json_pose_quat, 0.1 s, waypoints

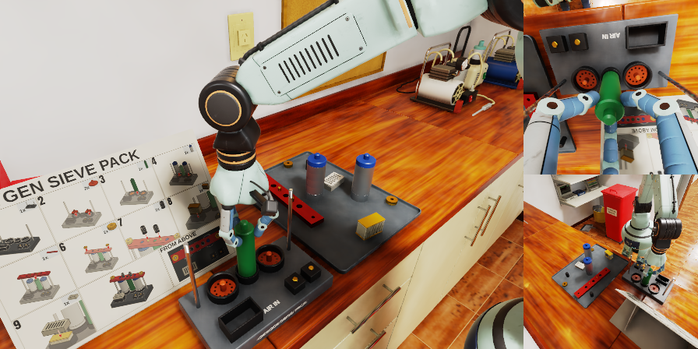R 448 275 157, 0 -2 -100, 64 77 -2, 29, tips 0 -24 146, 19 11 146, -19 11 147. Base. Camera 98 545 570, 62 -56 -55, -68 -73 -2
{"arm": {"position": [0.448, 0.275, 0.157], "rotation": [0.003, 0.342, 0.940, -0.010], "gripper": 0.029, "thumb": [0.000, -0.024, 0.146], "index": [0.019, 0.011, 0.146], "middle": [-0.019, 0.011, 0.147]}, "base": [0.000, 0.000, 0.000]}

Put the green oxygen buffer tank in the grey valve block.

{"arm": {"rotation": [0.002, 0.342, 0.940, -0.004], "gripper": 0.015, "thumb": [0.000, -0.024, 0.147], "index": [0.018, 0.011, 0.146], "middle": [-0.018, 0.011, 0.147]}, "base": [0.000, 0.000, -0.001]}
